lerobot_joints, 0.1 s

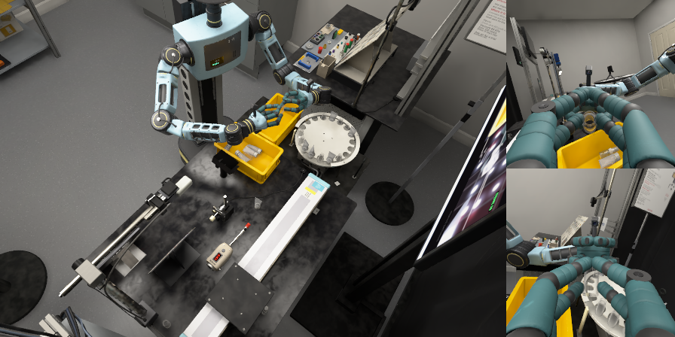R joints 54 39 -52 92 142 -51 2, 511 1 1058, 0 100 0, 97 0 26, 0, tips 18 -5 131, 19 9 131, -19 16 131, -19 -16 131. L joints 35 11 -8 82 118 -84 11, 509 43 1076, -12 -96 25, -97 6 -22, 0, tips 19 4 131, 19 -8 131, -19 -16 131, -19 14 131. Torso joints 635. Base. Camera 1170 -691 2110, -40 35 -85, 60 80 5
{"right_j1.pos": 54.0, "right_j2.pos": 39.4, "right_j3.pos": -51.8, "right_j4.pos": 92.1, "right_j5.pos": 142.0, "right_j6.pos": -51.0, "right_j7.pos": 1.7, "right_grip.pos": 0, "right_thumb_x.pos": 18.3, "right_thumb_y.pos": -4.6, "right_thumb_z.pos": 130.6, "right_index_x.pos": 18.6, "right_index_y.pos": 8.6, "right_index_z.pos": 130.6, "right_middle_x.pos": -18.6, "right_middle_y.pos": 16.2, "right_middle_z.pos": 131.0, "right_ring_x.pos": -18.6, "right_ring_y.pos": -16.2, "right_ring_z.pos": 131.0, "left_j1.pos": 34.6, "left_j2.pos": 10.6, "left_j3.pos": -7.9, "left_j4.pos": 82.4, "left_j5.pos": 117.6, "left_j6.pos": -83.8, "left_j7.pos": 11.2, "left_grip.pos": 0, "left_thumb_x.pos": 18.6, "left_thumb_y.pos": 4.4, "left_thumb_z.pos": 131.0, "left_index_x.pos": 18.6, "left_index_y.pos": -8.2, "left_index_z.pos": 130.9, "left_middle_x.pos": -18.6, "left_middle_y.pos": -16.1, "left_middle_z.pos": 131.0, "left_ring_x.pos": -18.6, "left_ring_y.pos": 13.5, "left_ring_z.pos": 131.3, "t1.pos": 634.9, "forward.pos": 0.0, "left.pos": 0.0, "turn_left.pos": 0.0}

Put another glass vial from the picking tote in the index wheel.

{"right_j1.pos": 54.0, "right_j2.pos": 39.5, "right_j3.pos": -51.8, "right_j4.pos": 92.1, "right_j5.pos": 142.0, "right_j6.pos": -51.0, "right_j7.pos": 1.7, "right_grip.pos": 18, "right_thumb_x.pos": 18.3, "right_thumb_y.pos": -20.9, "right_thumb_z.pos": 131.1, "right_index_x.pos": 18.6, "right_index_y.pos": 21.2, "right_index_z.pos": 131.1, "right_middle_x.pos": -18.6, "right_middle_y.pos": 20.2, "right_middle_z.pos": 131.0, "right_ring_x.pos": -18.6, "right_ring_y.pos": -20.3, "right_ring_z.pos": 131.0, "left_j1.pos": 34.6, "left_j2.pos": 10.6, "left_j3.pos": -7.9, "left_j4.pos": 82.4, "left_j5.pos": 117.6, "left_j6.pos": -83.8, "left_j7.pos": 11.2, "left_grip.pos": 0, "left_thumb_x.pos": 18.6, "left_thumb_y.pos": 1.3, "left_thumb_z.pos": 129.7, "left_index_x.pos": 18.6, "left_index_y.pos": -3.3, "left_index_z.pos": 128.8, "left_middle_x.pos": -18.6, "left_middle_y.pos": -10.8, "left_middle_z.pos": 129.2, "left_ring_x.pos": -18.6, "left_ring_y.pos": 8.0, "left_ring_z.pos": 129.6, "t1.pos": 634.9, "forward.pos": 0.0, "left.pos": 0.0, "turn_left.pos": 0.0}
